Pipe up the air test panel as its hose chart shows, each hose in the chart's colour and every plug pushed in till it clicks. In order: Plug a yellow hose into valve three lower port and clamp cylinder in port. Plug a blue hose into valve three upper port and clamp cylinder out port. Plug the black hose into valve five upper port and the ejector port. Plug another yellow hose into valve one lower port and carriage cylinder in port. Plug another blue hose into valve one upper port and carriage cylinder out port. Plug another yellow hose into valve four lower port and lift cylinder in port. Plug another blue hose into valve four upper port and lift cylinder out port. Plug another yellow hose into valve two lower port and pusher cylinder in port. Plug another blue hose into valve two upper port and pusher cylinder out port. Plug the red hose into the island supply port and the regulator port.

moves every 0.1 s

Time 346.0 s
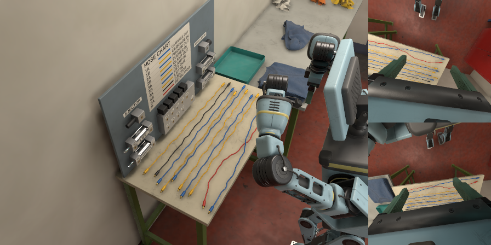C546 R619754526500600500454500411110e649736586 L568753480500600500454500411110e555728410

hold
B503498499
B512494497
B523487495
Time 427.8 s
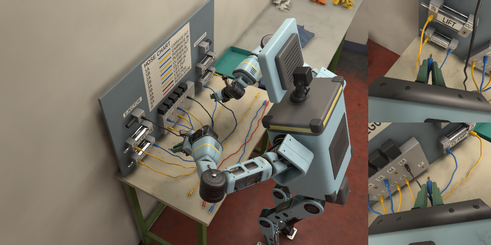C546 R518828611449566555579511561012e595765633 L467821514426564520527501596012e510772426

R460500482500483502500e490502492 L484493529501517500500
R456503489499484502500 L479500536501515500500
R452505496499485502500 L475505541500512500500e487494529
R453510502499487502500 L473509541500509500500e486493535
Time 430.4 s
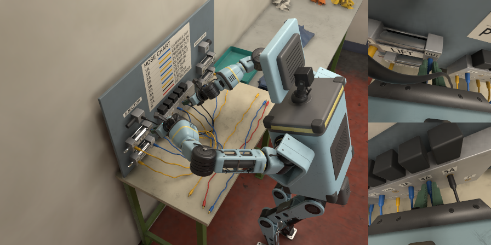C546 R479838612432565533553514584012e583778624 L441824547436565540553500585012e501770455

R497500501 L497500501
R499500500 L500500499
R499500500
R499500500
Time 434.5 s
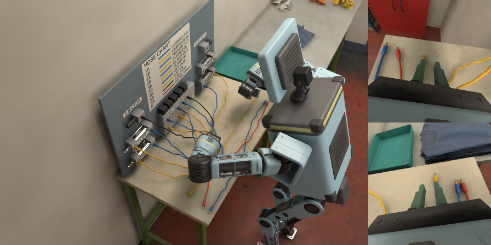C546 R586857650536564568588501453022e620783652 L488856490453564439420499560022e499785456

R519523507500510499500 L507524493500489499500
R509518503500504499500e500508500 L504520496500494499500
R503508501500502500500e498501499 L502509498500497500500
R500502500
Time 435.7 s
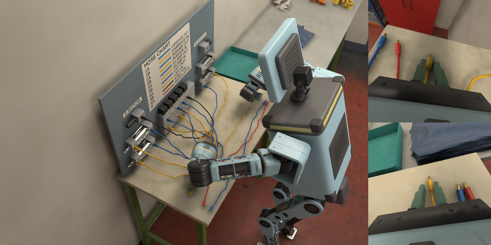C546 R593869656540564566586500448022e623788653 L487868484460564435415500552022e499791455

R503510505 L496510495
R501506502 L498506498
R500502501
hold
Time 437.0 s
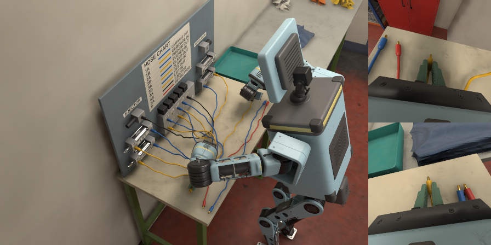C546 R592866656539564566586500449012e624788653 L487864485459564436416499554012e499791454

R489470489500496500500 L513468521500508500500e498482511
R485475496500492500500e497483498 L513473522500512500500e498478516
R483482505500487500500 L512480519501516500500e500476514
R483485510500485500500 L511484518501518500500e501480511
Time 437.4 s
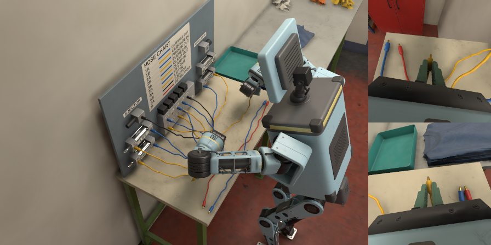C546 R585856655529564571593500462012e623781653 L493853494446565446429499570012e498782460

R485488511500485500500 L511486518501518500500
R485487512501484500500 L510485519501517500500
R486488512500484500500 L509485520501517500500
R485486512500485501500 L508483523501517500500
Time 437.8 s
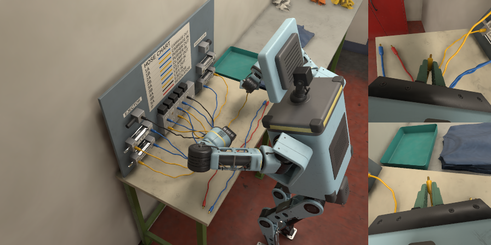C546 R579851660512564576599500485012e628777654 L497847503434565463450498586012e499776463

R485486511500485500500 L508482526501517500500
R486487511500485500500 L507480530501517500500
R486487511500485500500e521502504 L505477534502517501500
R486486511500484501500e525507505 L504474540502517501500e506480515
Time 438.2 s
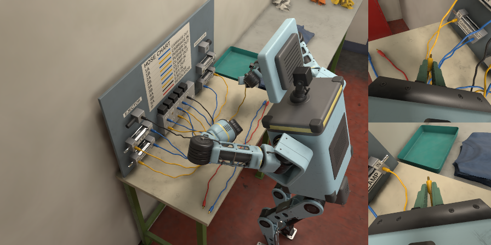C546 R572845665495564576600499508012e635775655 L500837517426565483474496596012e500770468

R486486511500484501500e525507504 L502473545501517500500e508477516
R486484511501485501500e522506502 L501471547501516500500
R486486511501485500500e522507502 L501472547501516500500
R486486510500484500500 L498473548501517500500
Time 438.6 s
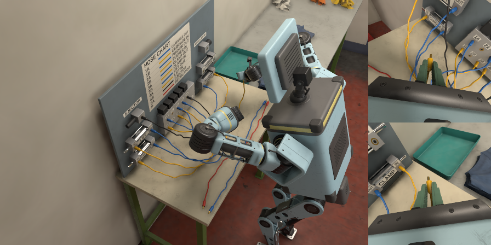C546 R566839669477564573595499531012e645777656 L500825538424565502498495600012e503761475

R486486510500484500500 L494476548502517500500
R486485510500485501500 L487482547502518501500
R486486510500485501500 L479490546502518501500e498507502
R485486510500485500500 L473501544502517500500e495512501
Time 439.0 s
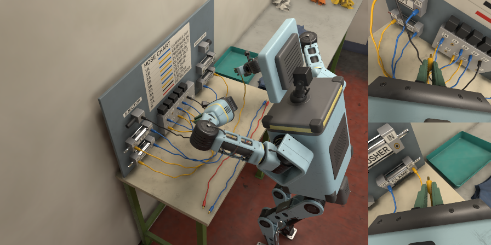C546 R560832674460564566585500552012e653777656 L493818558427565523524493597012e504759477

R484487510500484500500 L471513541501516500500
R483488511500485500500 L473526536501514500500
R482488512500485500500 L476535532501512500500
R479489513500485500500 L478541528501510500500
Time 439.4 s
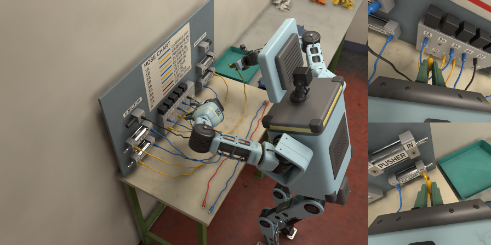C546 R552827679447564555571499570012e656776656 L481829574433565537543493590012e502767481

R476490515500485501500 L480543525501509501500
R473494516500487501500 L482543523501508501500
R472498517500489500500 L484543519501506500500
R475499515500491500500e480493500 L488538512500504499500e501522512
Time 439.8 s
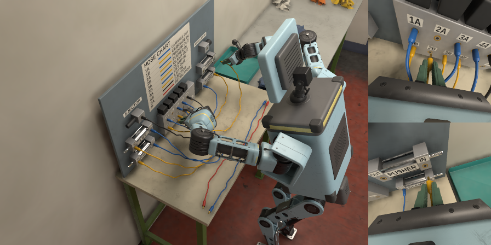C546 R540825686437564544557499582012e651775656 L474847583437564544552492585012e501780487

R481499511500493500500 L492529506
R491499505 L496516501
R498501501 L499506499
hold
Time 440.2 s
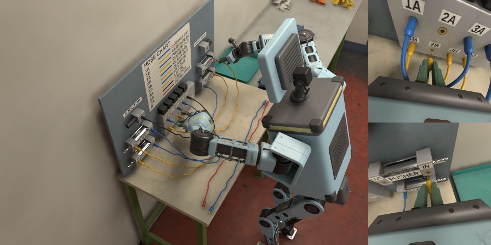C546 R536825688435564541553499585012e647773656 L472853584438564545553492585012e501784490

hold
hold
L500501500
L500501500
R501501500 L500501500
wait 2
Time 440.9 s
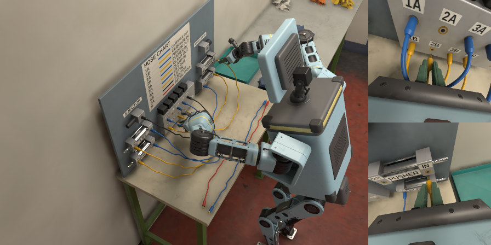C546 R537825688435564541553499585012e647773656 L472853584438564545553492585012e501785490

hold
R496500503 L496500503
R492500506 L492500506
R490500507 L490500507
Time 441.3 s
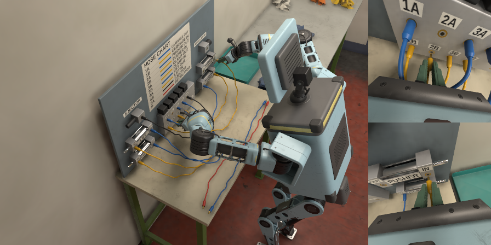C546 R534825690435564541553499585012e645773656 L470853586438564545553492585012e501785491

R490500506 L490500507
R490500506 L491500506501500501500
R490500506 L490500506
R488500507 L488500508
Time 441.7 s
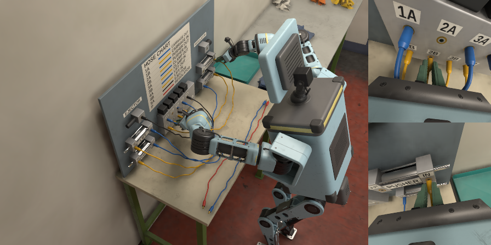C546 R531825692436565541553499585012e640773655 L467853588438564545553492585012e502786493

R488500507 L487500508
R488500507 L488500508
R492500504 L491500505
R496500502 L495500503
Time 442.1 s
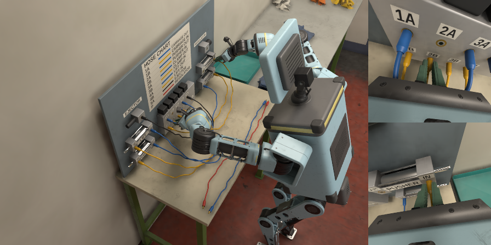C546 R530825692436565541553499585012e638773655 L467853588438565545552492585012e502786494

R500500499 L499500501
R500500499 L500500500
R500500499
hold
hold
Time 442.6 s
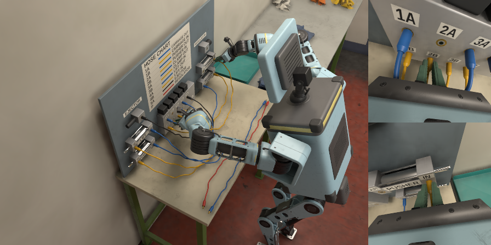C546 R530825692436564541553499585012e640773655 L467853588438564545553492585012e502786493

R500500499500500500514 L499500500500500500514
R500500500500500500510 L499500501500500500510
L499500501
R500500500
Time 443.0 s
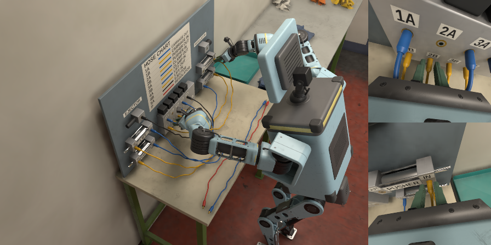C546 R530825692435564541553499585022e640773655 L466853589438564545553492585022e502786493

R500500500
hold
R500499500 L500499499
R501498500 L501499499
R504495497 L505495497
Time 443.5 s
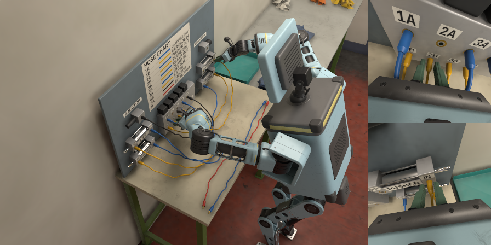C546 R531825692436564541553499585022e640773655 L467853588438564545553492585022e502786493

R509491494 L511488492
R518487489500501500500 L517478487500499500500
R527488483500505500500e527495499 L522470483500498500500e498475485
R533492478500508500500 L524463479500497500500
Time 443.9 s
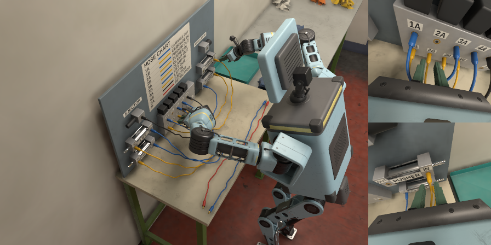C546 R540820686437564544557499582022e648772655 L475842582437564544551492585022e501779487

R536497476500511500500 L522460475499494500500
R534503477500513500500 L520461473499492499500
R529507479500515500500 L520460472499492499500
R525512481500516499500 L521463469499490500500
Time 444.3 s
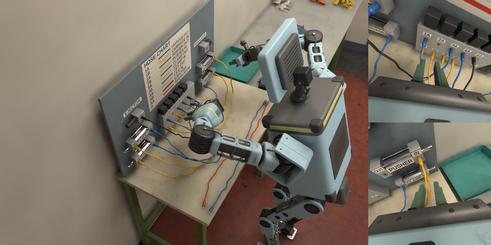C546 R554821676447564556573500569022e658774655 L484824570433564537542492591022e501767479

R522514482500516499500 L523469465499488500500e506475490
R520516483499516500500 L526480462499485499500e506479493
R518517484499516500500 L528492459499483499500
R517518485500516499500 L526503455498482500500
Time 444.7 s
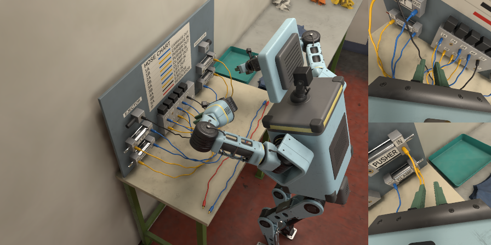C546 R563828669462564567587500549022e656775656 L496817553426565520520493598022e503759475

R516518485500516499500e479497501 L522509452498482500500
R516517485500516500500 L519511449498482499500
R516516484500516500500 L516513447498483499500e501494492
R516517484500516499500 L509514449498483499500e502491490
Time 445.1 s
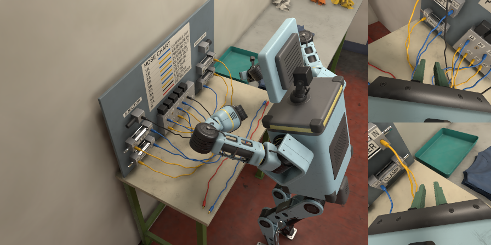C546 R570835662479564574596500527022e647775656 L504822531424565500496494600022e503758473

R516517484500516499500 L500514452499483500500e500497486
R516517484500515500500 L492517455498482500500e500496486
R516517484500515500500 L487518457498481499500e500500485
R517517483499516499500 L489518459499481499500
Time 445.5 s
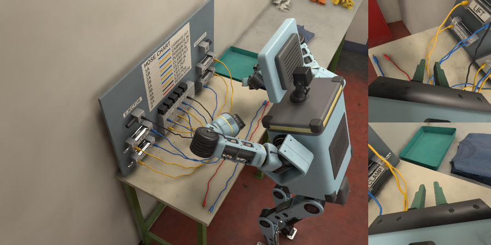C546 R577843655497564577600500504022e637778656 L501829512427565479469496595022e504757466

R517517483499516499500 L493521460499482499500
R516516483500516500500 L498524460498482500500
R517517483500516500500e481510497 L502526461498482500500
R517516483500516500500e480504496 L505526461499482500500
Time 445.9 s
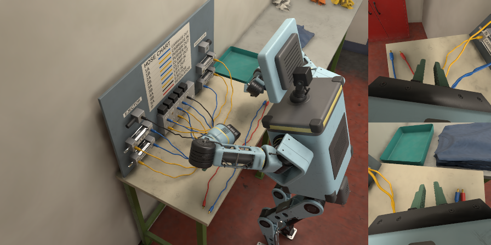C546 R585850648515564575598500480022e629783655 L500840494436565459444498583022e501765459

R517515483500516500500e480501495 L508527461499482500500
R517515483499516499500e482501495 L511528460499482499500
R517514483499516499500e483501495 L513527458499482499500
R518513483500516500500e485501495 L515527459498483499500
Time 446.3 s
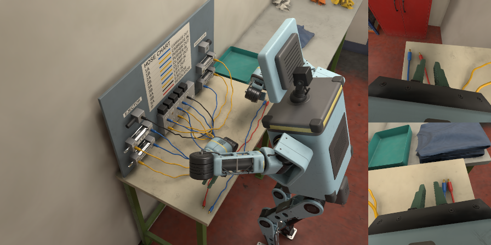C546 R592856640533564570590500457022e620784652 L505852476450565443424499565022e500774452

R518513483500515500500e486501495 L517527461498484500500
R514515486499512500500e487500495 L517524469499488500500e502523482
R509517492499508500500e490503496 L516521479500494500500
R504514497500504500500e494505498 L512514489
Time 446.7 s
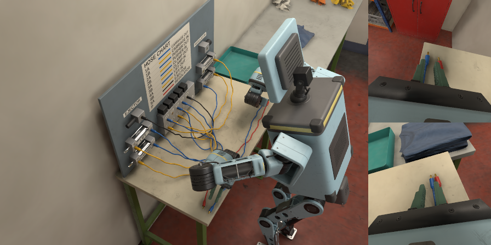C546 R598863635543564564583500444022e615784650 L512862464459564435415500553022e501784445

R502508499e497504499 L506506496
hold
hold
hold
hold
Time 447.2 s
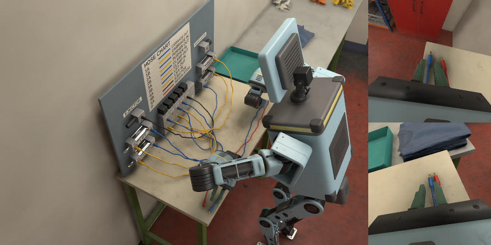C546 R598864635544564563582500443022e614785650 L513863464459564435416500554022e501785445

hold
L499499501
R499499500
hold
hold
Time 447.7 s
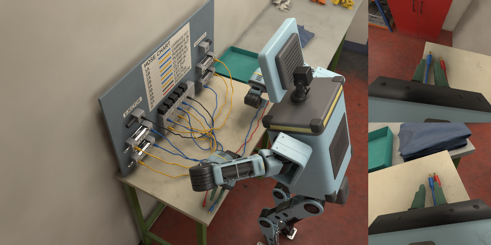C546 R598864635544564563582500443022e614785650 L513863464459564435416499554022e501785445

hold
R499506501500501500506 L499502498500499500500
R498512502 L498503496
R498513502 L497504496
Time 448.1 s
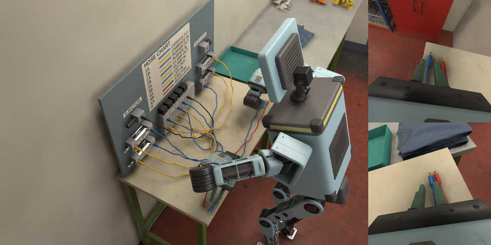C546 R597867636544564563582500442022e613787649 L512863463459564435415500553022e501785444

R498512501 L497505496
R499510501 L498505495
R500507500 L498505496
R503504499 L498505496
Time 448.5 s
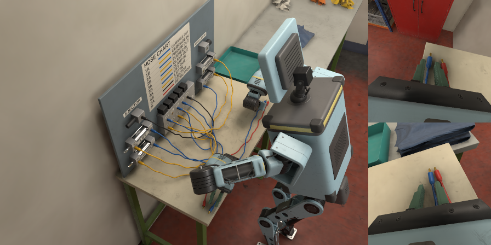C546 R597871636544564563582500443028e612789649 L511866461459564435415500553022e501786442

R505501498 L497505496
R508500497 L497504497
R509500496 L498504497
R505500500 L499504497
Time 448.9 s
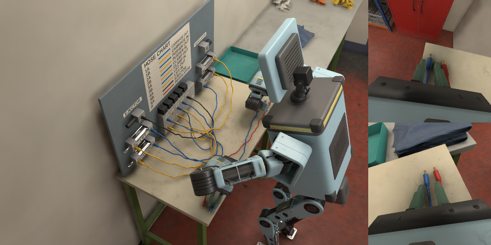C546 R600871635544564563582500443028e614790649 L510868460459564435415500553022e502787441

R501500506500500500494 L499504497
R499500509 L499504498
R501500510 L499504499
R503500509 L499503499
